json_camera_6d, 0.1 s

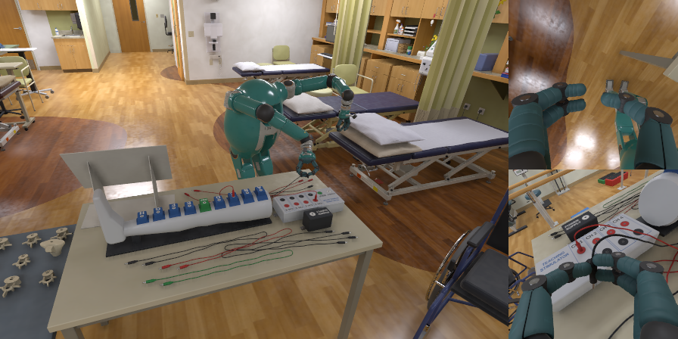R 274 34 1527, -8 85 -52, -97 6 24, 2, tips 0 -10 129, 12 8 129, -12 10 130. L 572 -253 1935, -2 87 49, -74 32 -59, 18, tips 0 18 129, 12 -17 131, -12 -17 131. Base. Camera 912, 2 -87 -49
{"right": {"position": [0.274, 0.034, 1.527], "rotation": [-0.234, -0.518, -0.823, -0.969, 0.056, 0.240], "gripper": 0.002, "thumb": [0.000, -0.010, 0.129], "index": [0.012, 0.008, 0.129], "middle": [-0.012, 0.010, 0.130]}, "left": {"position": [0.572, -0.253, 1.935], "rotation": [0.671, 0.372, -0.641, -0.741, 0.317, -0.592], "gripper": 0.018, "thumb": [0.000, 0.018, 0.129], "index": [0.012, -0.017, 0.131], "middle": [-0.012, -0.017, 0.131]}, "base": [0.000, 0.000, 0.000]}

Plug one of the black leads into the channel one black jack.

{"right": {"position": [0.279, 0.043, 1.510], "rotation": [-0.105, -0.717, -0.689, -0.991, 0.020, 0.130], "gripper": 0.000, "thumb": [0.000, 0.005, 0.117], "index": [0.012, -0.006, 0.121], "middle": [-0.012, -0.005, 0.121]}, "left": {"position": [0.572, -0.253, 1.935], "rotation": [0.672, 0.371, -0.641, -0.741, 0.317, -0.592], "gripper": 0.019, "thumb": [0.000, 0.018, 0.129], "index": [0.012, -0.017, 0.131], "middle": [-0.012, -0.017, 0.131]}, "base": [0.000, 0.000, 0.000]}
